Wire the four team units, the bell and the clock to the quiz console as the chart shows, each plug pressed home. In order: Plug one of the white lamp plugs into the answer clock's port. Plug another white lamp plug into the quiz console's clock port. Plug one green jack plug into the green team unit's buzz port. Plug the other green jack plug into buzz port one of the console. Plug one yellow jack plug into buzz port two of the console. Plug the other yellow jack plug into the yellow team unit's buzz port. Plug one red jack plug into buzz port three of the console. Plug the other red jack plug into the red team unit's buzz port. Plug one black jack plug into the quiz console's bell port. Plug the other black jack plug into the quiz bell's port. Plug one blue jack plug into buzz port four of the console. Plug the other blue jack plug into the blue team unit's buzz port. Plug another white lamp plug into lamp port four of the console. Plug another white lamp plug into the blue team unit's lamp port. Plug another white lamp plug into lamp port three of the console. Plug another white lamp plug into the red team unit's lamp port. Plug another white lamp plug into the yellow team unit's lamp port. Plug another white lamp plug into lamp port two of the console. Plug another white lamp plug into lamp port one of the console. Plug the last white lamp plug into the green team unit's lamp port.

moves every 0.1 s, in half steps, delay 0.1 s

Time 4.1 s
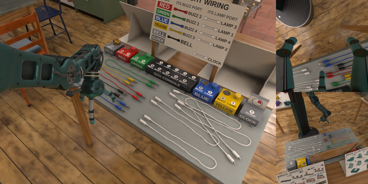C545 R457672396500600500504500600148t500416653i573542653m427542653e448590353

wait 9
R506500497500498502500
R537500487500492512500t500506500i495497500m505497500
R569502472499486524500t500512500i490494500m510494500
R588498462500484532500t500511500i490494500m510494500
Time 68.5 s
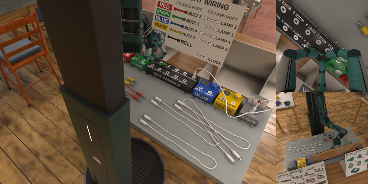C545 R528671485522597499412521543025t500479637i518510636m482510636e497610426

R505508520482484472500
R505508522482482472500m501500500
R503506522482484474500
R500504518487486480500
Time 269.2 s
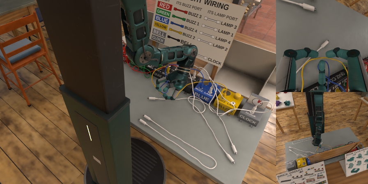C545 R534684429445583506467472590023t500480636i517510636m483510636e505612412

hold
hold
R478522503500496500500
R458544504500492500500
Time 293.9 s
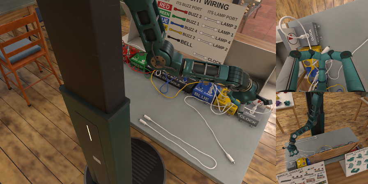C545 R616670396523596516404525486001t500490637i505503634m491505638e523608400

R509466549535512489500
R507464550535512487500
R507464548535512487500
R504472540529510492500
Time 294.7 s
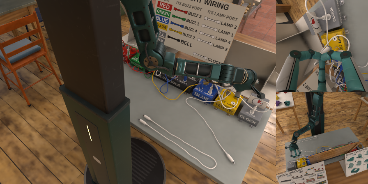C545 R619658413538580546408537510001t500490637i504503635m491505638e517610402

hold
hold
hold
R494514499512500500500
R488526500523500503500
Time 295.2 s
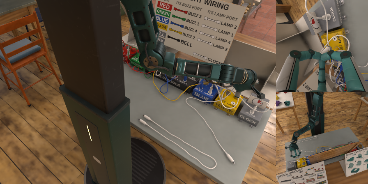C545 R619659413538580546408537510001t500490637i505503635m491505638e517610402

R484532498527500504500
R486530500525500503500
R492536499516500502500
R498542500
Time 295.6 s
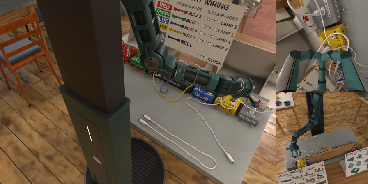C545 R616665413536571560407533517001t500490637i505503635m491505638e519609400

R500546500
R500544500
R508530501
R514512502
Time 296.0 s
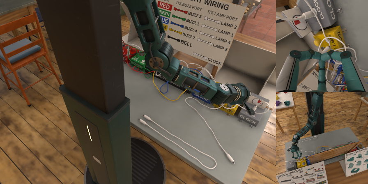C545 R616673413536571561407532517001t500490637i505503635m491505638e523608398

R518502501
R518500501
R514500500
hold
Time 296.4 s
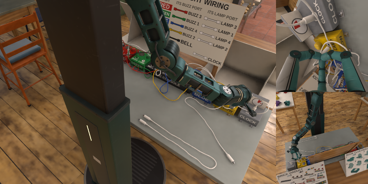C545 R619675413535571561407532517001t500490637i505503635m491505638e528606397

R502500500
hold
hold
hold
R500502502500502500500
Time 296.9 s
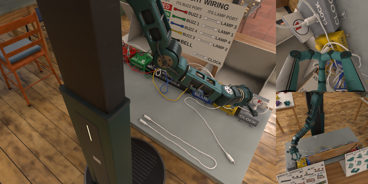C545 R620675413536571561407532517001t500490637i505503635m491505638e529605397

hold
R500506502
R500510500
R498512498
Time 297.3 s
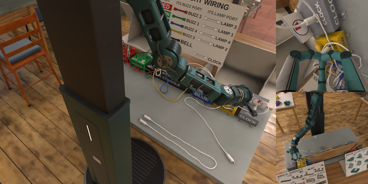C545 R620675413536571561407532518001t500490637i505503635m491505638e529605397

R497512496500500502500
R498514498t500516487i484491485m521488480
R498518498t500518485i482490482m523487477
R498520500t500519484i480489480m525486475
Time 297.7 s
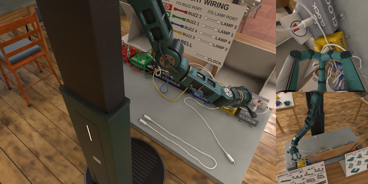C545 R620677413536570561407532518001t500490637i505503635m491505638e531604396

R496524499
R496524501
R494524501
hold
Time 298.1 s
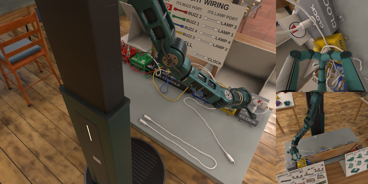C545 R620678413536570562407532518001t500490637i504503634m491505638e534602395

hold
R498508500500500500500t500517486i483490483m522487478
R498498498t500507492i494496492m512493488
R500496498t500495499i507504500m498501497
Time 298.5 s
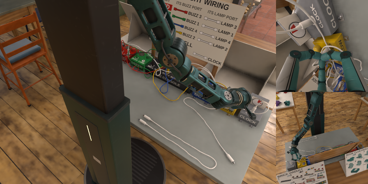C545 R620678413536569562407532518001t500490637i504503634m491505638e534603395

R502494498t500490501i513507502m492505499
R494482487t500489501m491505500
R482472474t500493501m491505501
R475462463t500498499m497502500
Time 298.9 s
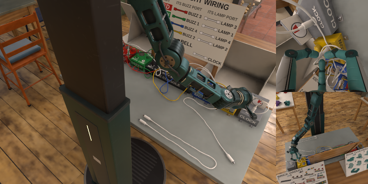C545 R619676411536570562407532518021t500480637i515509636m484509636e531604396

R476460457t500501499
R478478459488494500500
R483502462476486499500
R485516466470482500500
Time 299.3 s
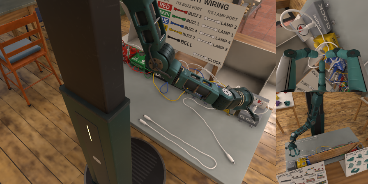C545 R614670402535573559407533514024t500480636i517510637m482510636e523607395

R487516463468482500500
R485516464468482502500
R483516466468484502500
R483516466468484502500
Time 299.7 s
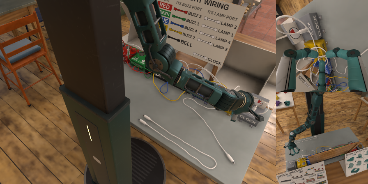C545 R611674394528585545406534494024t500480636i517510637m482510636e523607394

R483516468468482502500
R485516468468482502500
R485516466468482500500
R485514466468482502500
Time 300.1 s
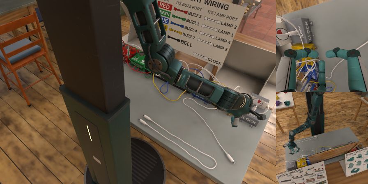C545 R608677387522594527408529475023t500480636i517510637m482510636e522607394

R485512466468482502500
R485512468468484502500
R481514468468484502500
R483514466468482502500
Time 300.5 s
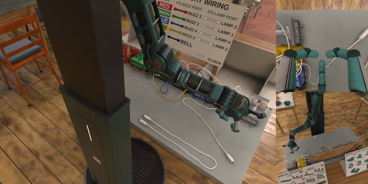C545 R604681378519598505412519456023t500480636i517510637m482510636e521608395

R483514466468482504500
R481514466468484504500
R481512466468484502500
R481510466468482502500
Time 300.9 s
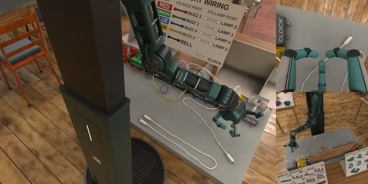C545 R601683371517598487417507444023t500480636i517510637m482510636e520608396

R481508466468482504500
R481508468468482504500
R483506468468482504500
R483502466468484504500
